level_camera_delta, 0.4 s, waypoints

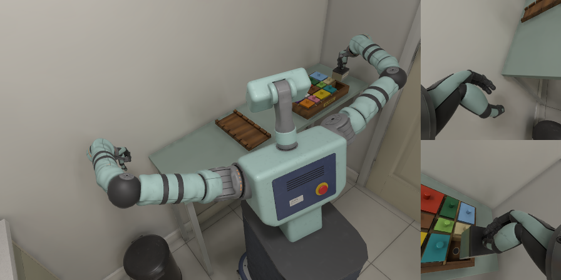R 575 812 1333, -1 100 5, -5 -5 100, 6, tips 12 31 103, 20 48 104, 6 52 104. L -457 833 797, 0 100 0, 0 0 -100, 35, tips 13 -15 104, 20 -63 105, 5 -64 105. Base. Camera 978, -9 68 73, 99 13 0

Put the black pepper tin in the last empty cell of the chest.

R496502498498497501494t500510496i499495499m499493497 L498502500500500500501t500500501i500500500m500500500
